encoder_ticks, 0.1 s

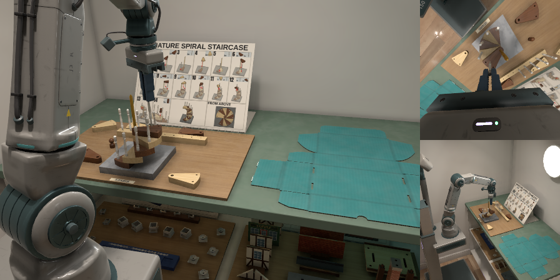R joints 24 12 29 103 -6 67 45, 503 10 209, -1 0 -100, 61 79 0, 6. Torso joints 472. Camera -319 -363 511, 87 22 -44, 23 -97 -3
2320,2187,2378,3218,1978,2810,2555,6,472

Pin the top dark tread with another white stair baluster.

2322,2186,2377,3219,1979,2809,2551,6,472
